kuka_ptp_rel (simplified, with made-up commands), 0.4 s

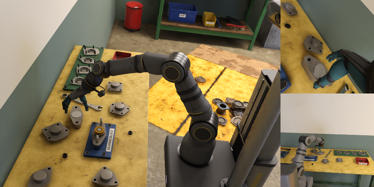R joints 14 28 -8 89 41 38 -62, 575 -112 56, 0 0 -100, 97 26 0, 74, tips 13 -4 105, 20 82 106, 6 82 106. Torso joints 469. Base. Camera 350 812 836, -3 -81 -58, -99 -4 11

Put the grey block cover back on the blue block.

PTP_REL {A1 0.18, A2 0.38, A3 0.28, A4 0.14, A5 0.31, A6 -0.48, A7 -0.43}
GRIP(73.9)
